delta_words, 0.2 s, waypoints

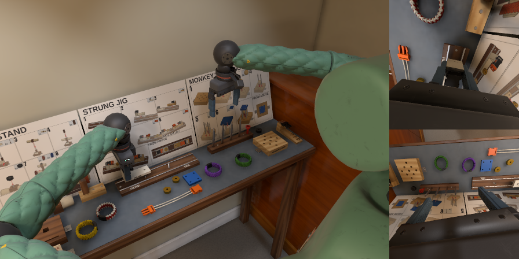R 98 625 1005, 0 100 0, -76 0 -65, 110. L -262 801 848, -1 100 0, -50 0 87, 35. Camera 871, -1 58 81, 100 2 0

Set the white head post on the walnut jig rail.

R right 0 tipaway 0 L down 1 close 10
